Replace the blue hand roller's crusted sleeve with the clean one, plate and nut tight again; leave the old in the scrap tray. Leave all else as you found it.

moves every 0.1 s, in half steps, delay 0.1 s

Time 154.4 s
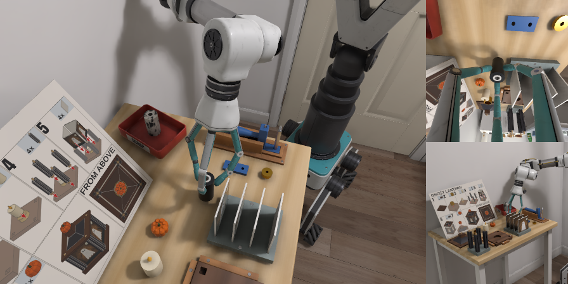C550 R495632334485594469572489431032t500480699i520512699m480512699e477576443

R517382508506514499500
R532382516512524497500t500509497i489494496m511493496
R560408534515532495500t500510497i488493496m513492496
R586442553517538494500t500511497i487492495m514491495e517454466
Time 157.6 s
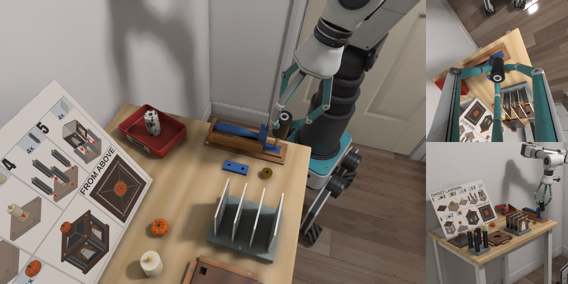C550 R538617364479598500523504403032t500480699i520512699m480513699e487542427

Ri489495497m509494497
hold
R503498501498500501500
R504504505493500503500
R505512511485500505500
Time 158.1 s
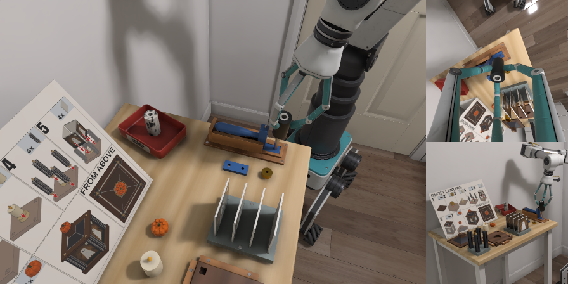C550 R538618364479598499523504403032t500480699i519512699m480512699e487542428

R505520515480500505500
R505526515478500505500
R506534513482500504500
R506540508488500503500e489524509
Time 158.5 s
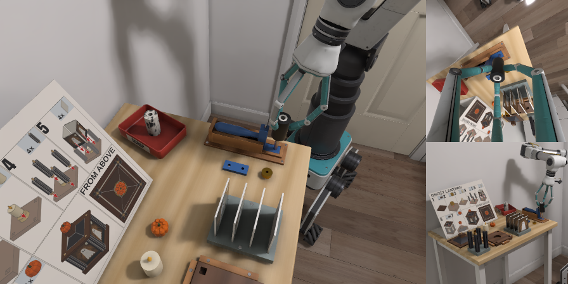C550 R538621366477597490523495403032t500480699i519512699m480512699e484544431

R504542505e493524503
R503540503e496522500
R505536502498500501500
R503530501t500506499m511495497
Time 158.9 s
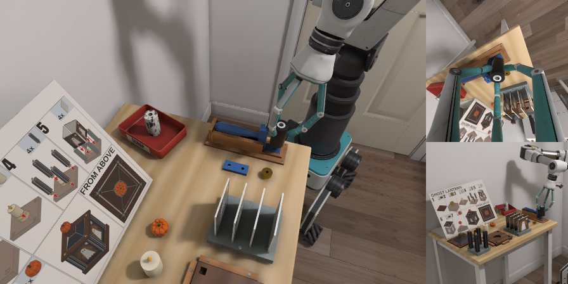C550 R538628366475596485523490403032t500480699i519512699m480512699e483548431

R503522501
R503516501t500505499i492496498m508496498
Rt500502499i497499499m503499499
Rt500500499i501500500m499500500
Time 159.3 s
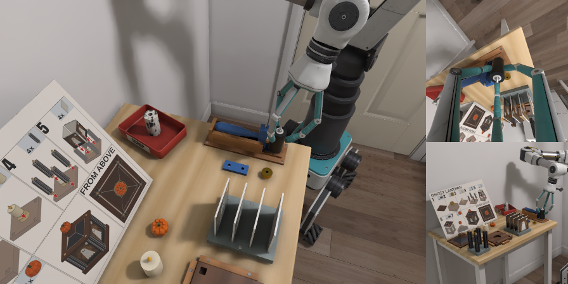C550 R538633366475596484523490403032t500480700i519512699m480512699e483551431

Rt500499500i501501500m499500500
Rt500498500i502501500m499500500
Rt500497500i502501500m498501500
Rt500493500i505503500m495503500
Rt500492500i505502500m494503500
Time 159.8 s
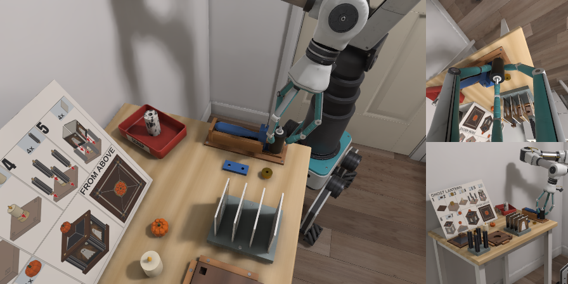C550 R538633366475596484523490403037t500477699i522514699m477513700e483551431

Rt500494500m497502500
Rt500497500i502500500m499500500
hold
hold
R502488499
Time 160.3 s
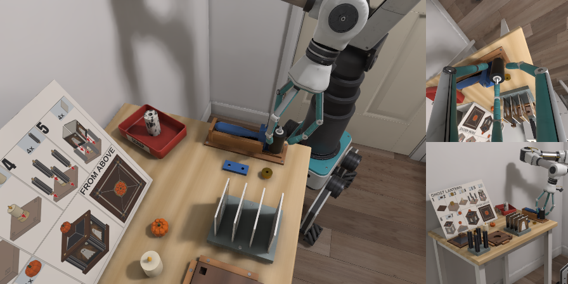C550 R538633366475596484523490403050t500469699i527515699m472516700e483551431

R502478499
R502464499
R503454501502498499500
R502442499507480501500
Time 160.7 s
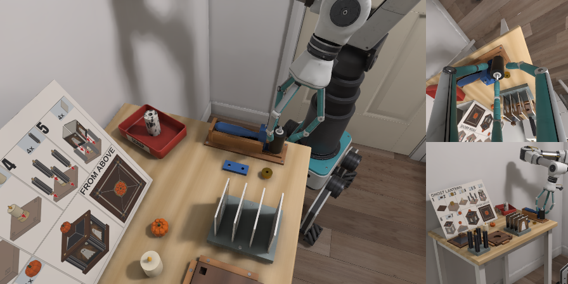C550 R538629366475596484523490403050t500469699i527515699m472516700e483550431

R497436497512458503500t500497500i503502500m498501500
R477442488520432504500
R455454479526412504500
R432474467530396504500e479498540
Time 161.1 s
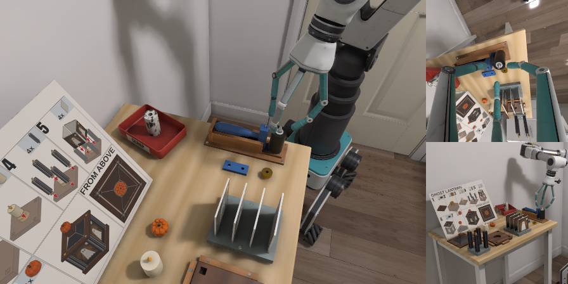C550 R536620365478596486548498412055t500466699i529517699m471517700e482544434

R421490461530386504500e481506535
R416504459528378505500e481516531
R419516462528372503500e485526520
R428534467525366502500e488534512
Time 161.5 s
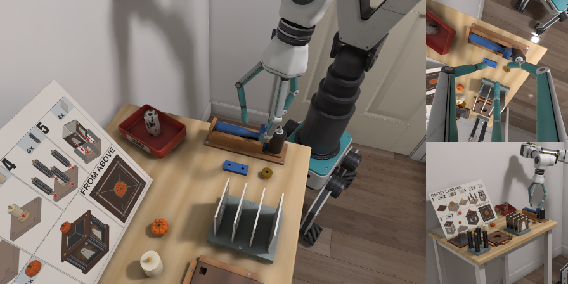C550 R523619359485598491592510462056t500466699i530517699m470517700e480545439

R444552473523364498500
R464564484521366497500
R480568489518370496500
R493564494514378496500e497540497
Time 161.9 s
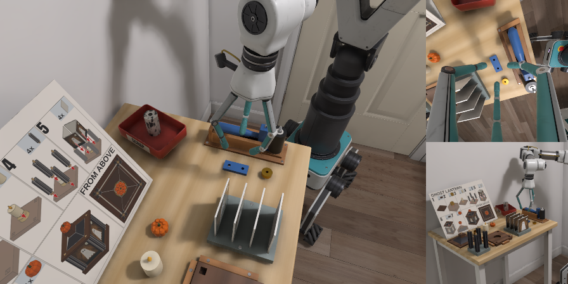C550 R514628355493600496591508540056t500466699i530517699m470517700e478551440

R499556498511384495500e498534496
R500546500508396494500e497528499
R500536500506410493500e497528499
R502522499504440494500e498518501
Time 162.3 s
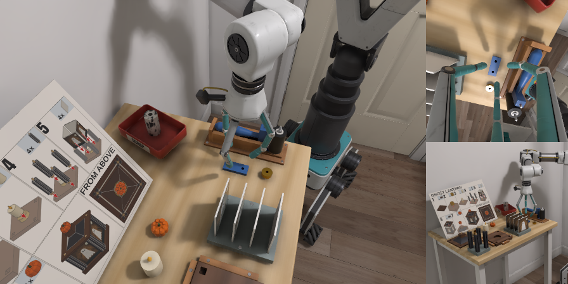C550 R513638355498600499546501589056t500466699i530517699m470517700e478557439

R502508499
R504500500500490500500
hold
hold
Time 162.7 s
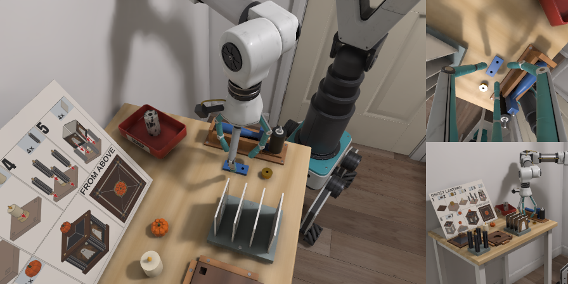C550 R513640355500600500528500596056t500466699i530517699m470517700e478559439

R503498501
R503506501
R502522499500502500500
R502536499
R502536499
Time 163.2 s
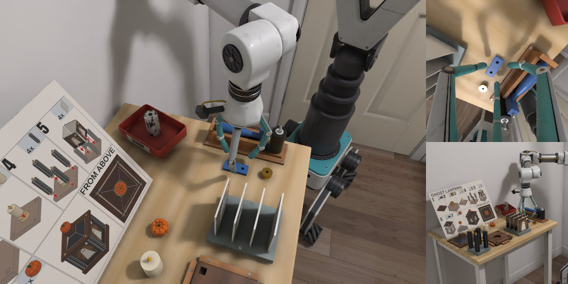C550 R513641355500600500528500596056t500466699i530517699m470517700e478560439

R502526499498502501500
hold
R503504501
hold
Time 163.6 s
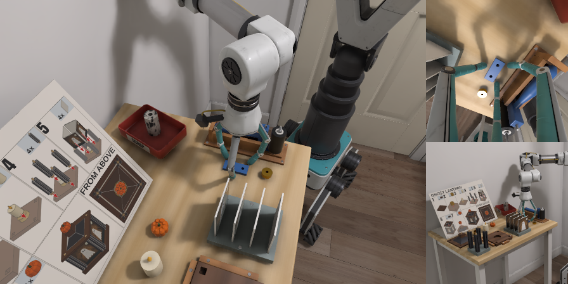C550 R513646355500600500530500596056t500466699i530517699m471517699e478563439

hold
Rt500505500i496498500m504498500
hold
Ri496498500
Rt500504500i496497500m504498500
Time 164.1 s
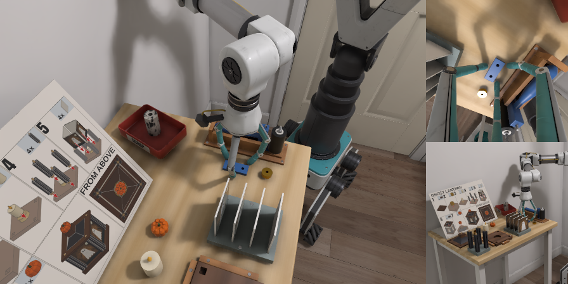C550 R513646355500600500530500596050t500470699i527516699m472516699e477563439

Rt500504500i496497500m504498500
Rt500504500i496498500m504498500
Rt500504500i496498500m504497500
Rt500504500i496498500m504497500
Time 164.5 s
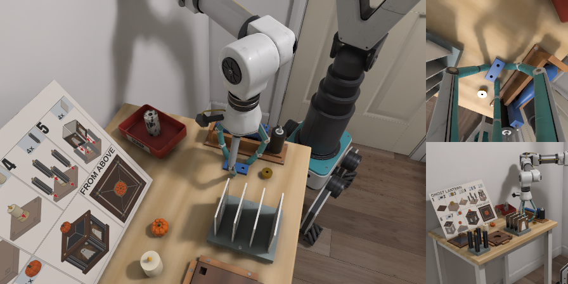C550 R513646355500600500530500595042t500475699i523513699m475515699e477563439

Rt500504500i496498500m504498500
Rt500499500i501500500m504497500
Ri501500500m504497500
Rm504497500
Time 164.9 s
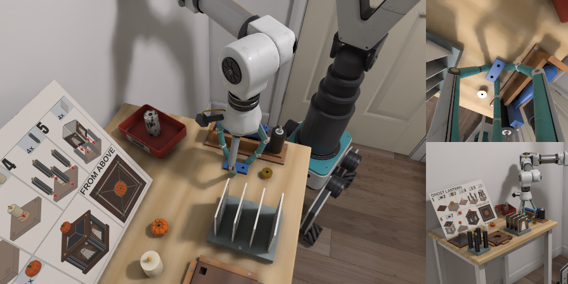C550 R513646355500600500530500595037t500476700i521513700m477514700e477563439

Rm504497500
Rm505497500
hold
Rt500502499i497498499m503498499
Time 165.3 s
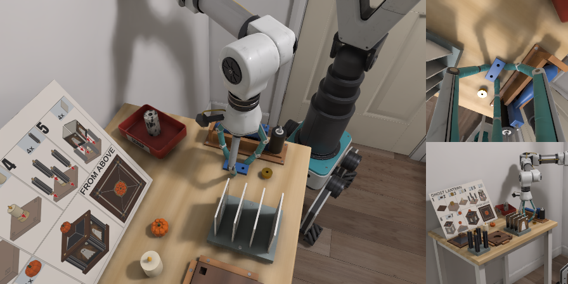C550 R513646355500600500530500596037t500475700i522513699m480512700e477563439

Rt500507498i492495498m507495497
Rt500509498i489494497m510494497
R502492499t500509498i492495498
R503476501i497495498m505494498
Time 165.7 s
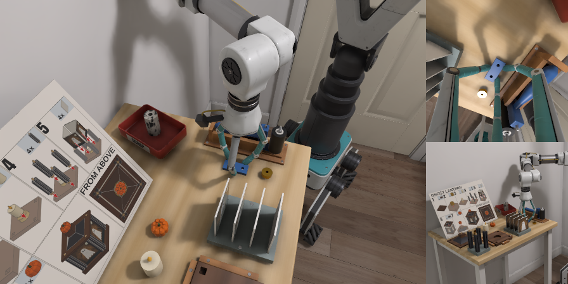C550 R513647355500600500530500595029t500476699i516511698m485511698e477563439

R503452501t500509498i500494499m501493499
R503428501m500492499
R503408501i500494500e501452506
R503392501498500501500e502444508
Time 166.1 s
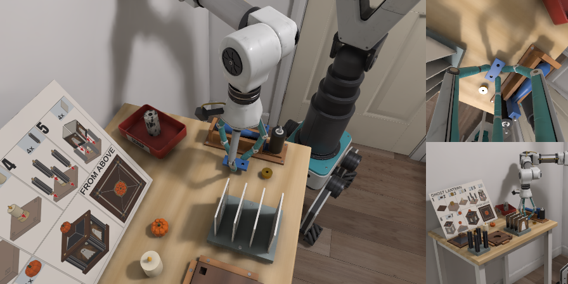C550 R513640355500600500530500595027t500476699i515511698m487510698e477560439

R515394504496500502500e502442510
R535410510496500502500i501493499m499493499e502458508
R553438515496500502500e504468500
R560466516
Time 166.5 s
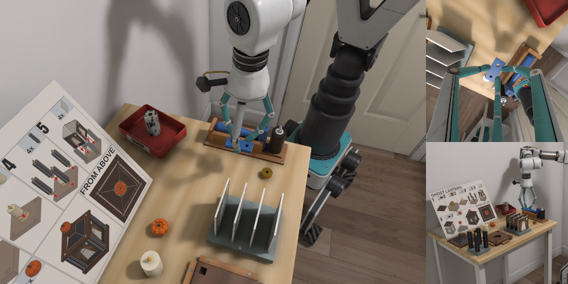C550 R515623355499600498530503595027t500476699i515510698m486510698e478551441

R551486514498500501500
R531496510
hold
hold
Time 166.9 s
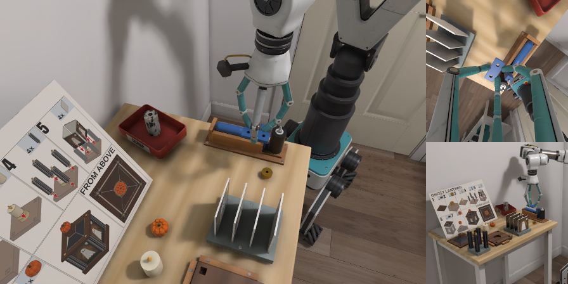C550 R523619358498600496530504595027t500476699i515510698m486510698e479548440

hold
R514498511
R526500523
R542500538
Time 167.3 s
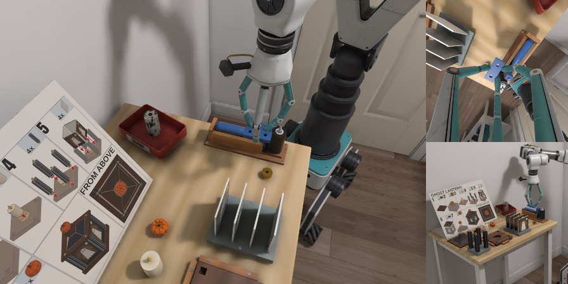C550 R524619359499600496530504595027t500476699i515510698m486510698e478548440

R550502547
R550504547502500499500
R546508543
R530514528
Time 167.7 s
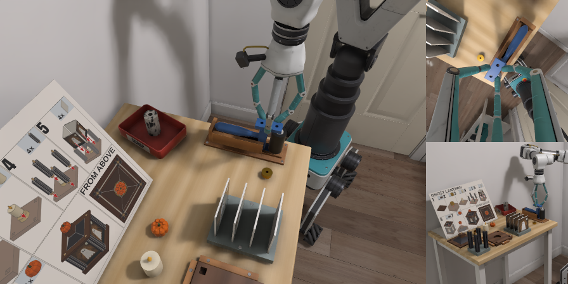C550 R532620366499600496530504595027t500476699i515510698m486510698e478548442

R517518514
R507514506e496504506
hold
hold
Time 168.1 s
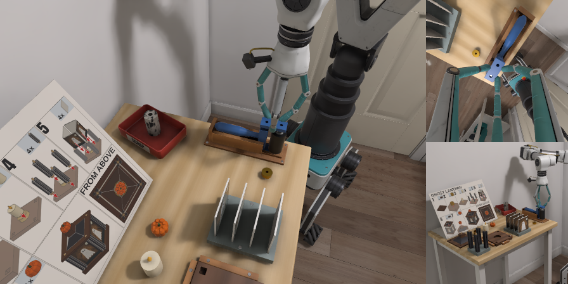C550 R535623369499600497530504595027t500476699i515510698m486510698e477549442

Rt500510497i502494499
hold
hold
R504504500t500509498i495496498m505495498
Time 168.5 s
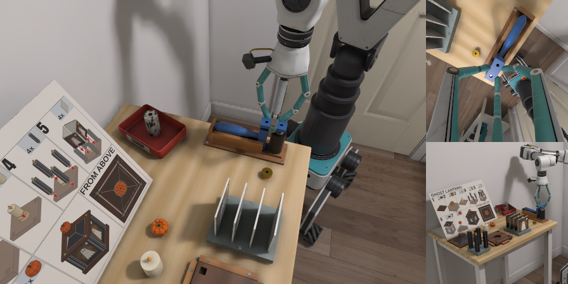C550 R535623369499600497530503595027t500476699i516510698m486510698e477549442

R504510500
R504514500
R502512499
R502508499
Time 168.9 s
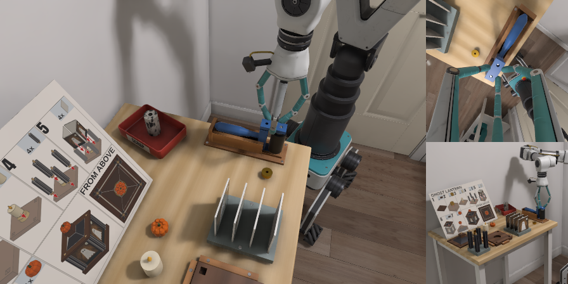C550 R535625369499600497530503595026t500476699i514511697m487510698e477550442

Ri498495499m503494498
R503500501
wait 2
Rt500504499i499497499m501497499
Rt500501500i500501500m500500501
Rt500499500i501501500m499500500
Rt500498500i502501500m499501500
Rt500498500m498501500
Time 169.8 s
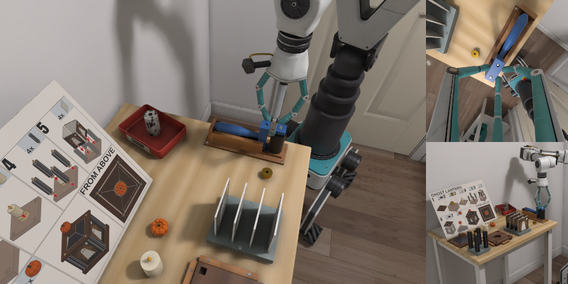C550 R535626369499600497530504595029t500474699i515512697m487511698e477550442

Rt500497500i503501500m497501500
Ri503501500m496501500
Rt500499500i505502501m493502501
Ri505501501m493502501
Ri505501501m494501501
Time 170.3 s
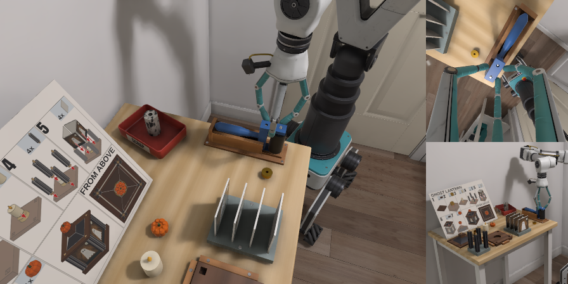C550 R535626369499600497530503595037t500471699i519513698m482513698e477551442

R504484498t500499500i504501501m496501501
R504462498500496500500i503501501
R499450478500490500500
R492456444502482499500m499500500
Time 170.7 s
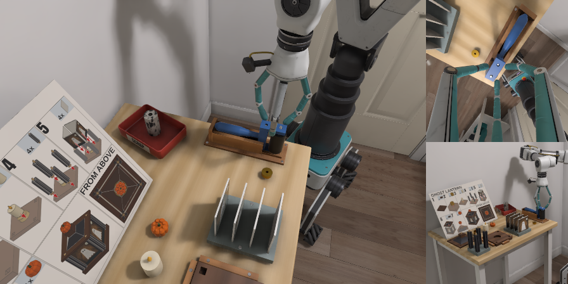C550 R535624369499600497529503596045t500471699i525514699m476514699e477550442

R487484409503476501500
R483524391504472500500e532522430
R487560405503470501500e530534436
R491586438502468499500
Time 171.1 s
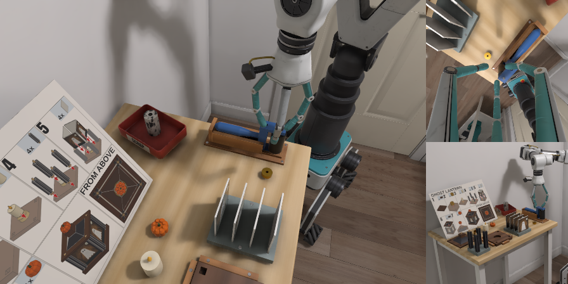C550 R532620356500600498517502599046t500470699i525515699m475514699e482549433

R496592471500470500500
R498582492500472500500
R502558499500480500500
R503532501500488500500
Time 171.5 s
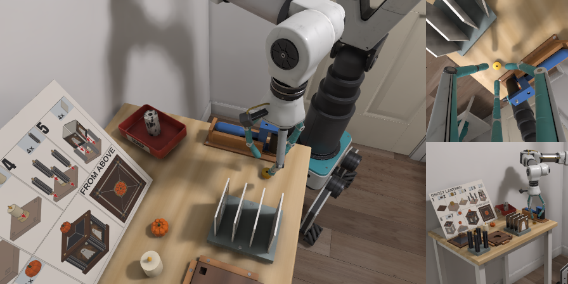C550 R531635348501600500499500600046t500470699i525515699m475514699e484557427

hold
hold
hold
R504512500t500502500i499499500m502499500
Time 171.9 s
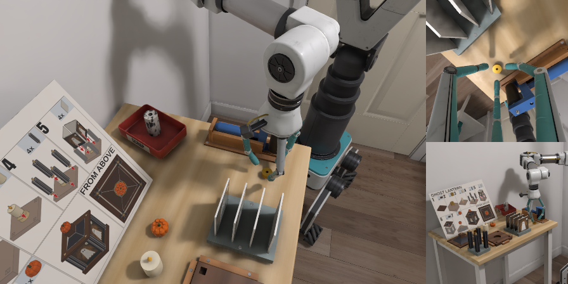C550 R531639348501600500494500600046t500470699i525515699m475514699e484560427

R504528500498500501500t500503499i496497499m505497499
R504536500t500501500i499499500m501499500
R503530501499500503500t500503499i496498499m504498499
R503518501t500500501i501501501m498501501
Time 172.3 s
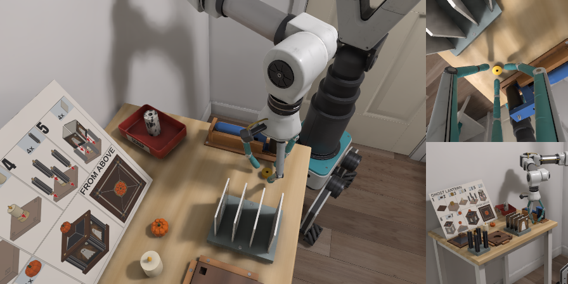C550 R531643348500600500494500600040t500473699i523513699m478513699e484562427

hold
hold
hold
Rt500503500i497499500m503498500
Rt500505500i495497500m505497500
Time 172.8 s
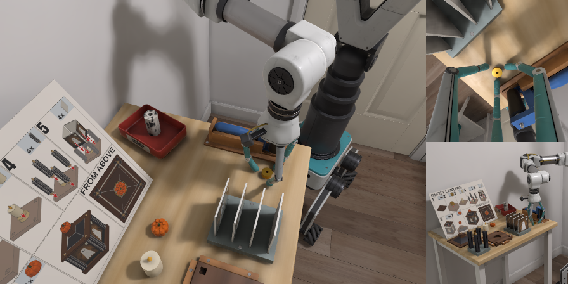C550 R531646348500600500494500600042t500473700i523513700m476513700e484563427

Rt500505500m505497500
Rt500505500i495497500m505497500
Rt500505500i495497500m505497500
Rt500505500i495497500m505497500
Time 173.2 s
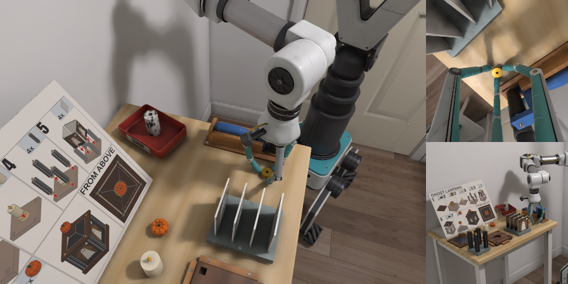C550 R531646348500600500494500600027t500480700i517510700m483510700e484563427

Rt500505500i495497500m505497500
Rt500501499i498499499m502499499
Rt500505498i493496497m507496497
Rt500509497i488493495m512493495
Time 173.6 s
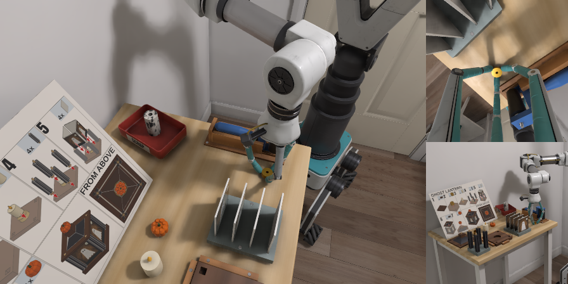C550 R531646348500600500494500600023t500482699i515509700m485508700e484563427

R503496501t500512496i485492494m516492494
R503484501500496500500
R503466501500490500500t500510497i486492495
R502444499500482500500m515491494e498468505
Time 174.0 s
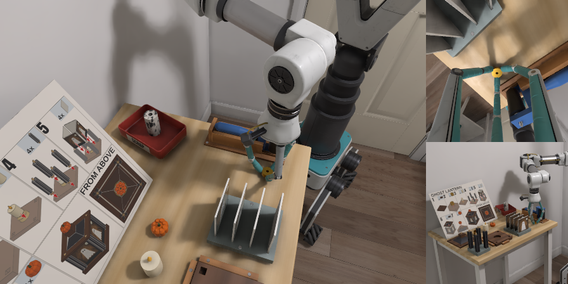C550 R531645348500600500493500600020t500484699i514509699m486509700e484563427

R503426501500474500500e500458504
R503408501500466500500e502452504
R505396502500462500500e502450505
R513402509500460500500e502454505
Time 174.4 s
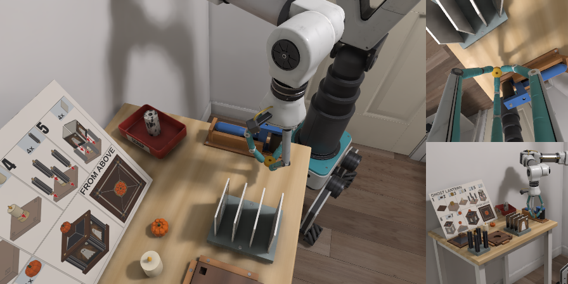C550 R531632348500600499477501597020t500484699i514508699m486508699e484556428

R522416519500462500500e502462505
R533448529500464500500e499478507
R536474530500470500500
R529494524502480499500
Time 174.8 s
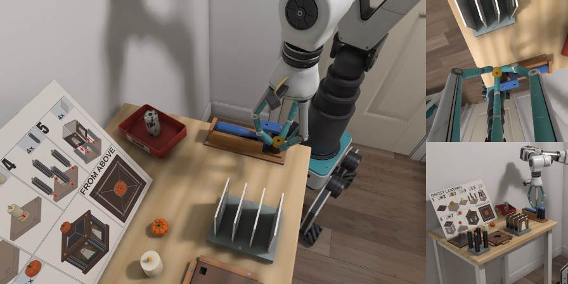C550 R534619352500600499456501590020t500484699i514508699m486508699e484549429

hold
hold
hold
hold
R504498514
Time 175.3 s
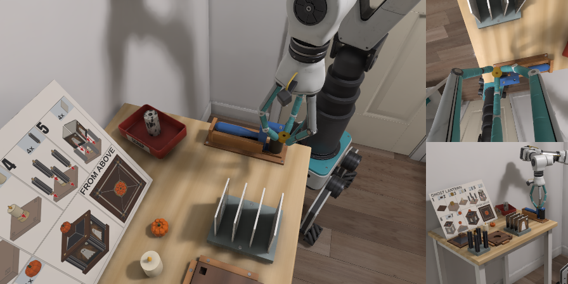C550 R537619354500600500450500587020t500484699i514508699m486508699e484549429

R504498529m514490494
R505498544
R505498550
R507500549501500502500
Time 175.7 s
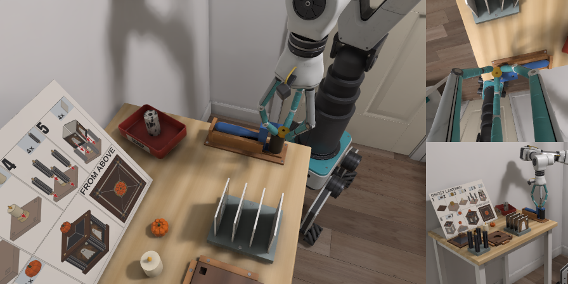C550 R537619359500600500450501587020t500484699i514508699m486508699e483549432

R507504543
R505510531
R503514516502508499500
R502510505502546499500e498498505
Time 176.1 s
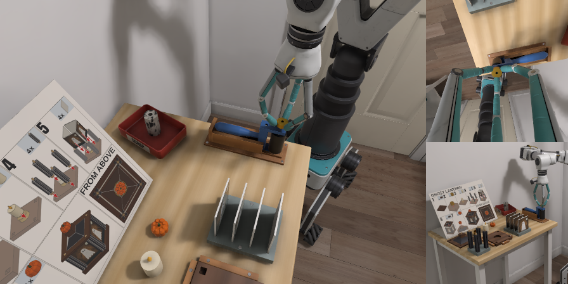C550 R538620366500600500450500587020t500484699i514508699m486508699e480549436

R503504501500590500500e500490504
R504500498501624502500
R504498500501636502500e500484504
R504498498500640500500
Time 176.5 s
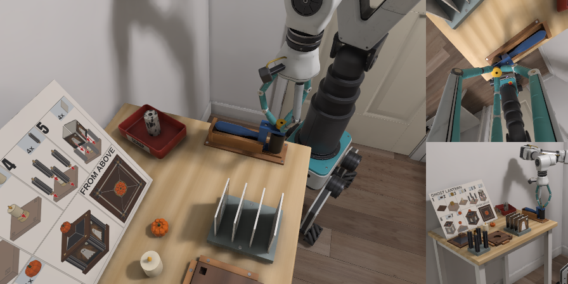C550 R538622366500600500500500600020t500484699i514508699m486508699e480548437

R503498501500640500500e501482506
R503498501500640500500
R503498501500640500500i485493495m513490495e502478505
R502498499500642500500
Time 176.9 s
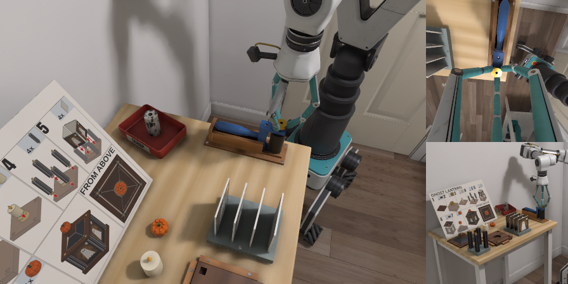C550 R538622366500600500574500568020t500484699i514508699m486508699e481545437

R503498501500642500500
R503498501500642500500e504478505
R503498501500640500500
R503498501500640500500
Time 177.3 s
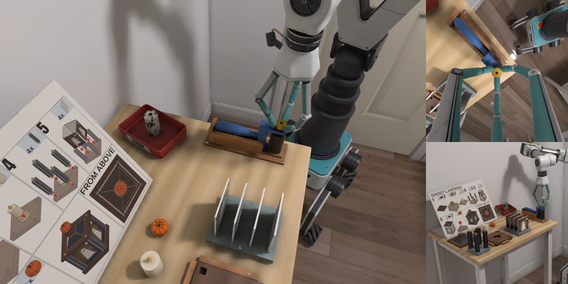C550 R538622366500600500600500490020t500484699i514508699m486508699e481542437

R503498501502640499500e504478505
R502498499502640499500t500509497i487493495m512491495
R502498499500640500500t500510497i486492495m513490495
R503498501500642500500t500508498i488493496m511491496e504478505
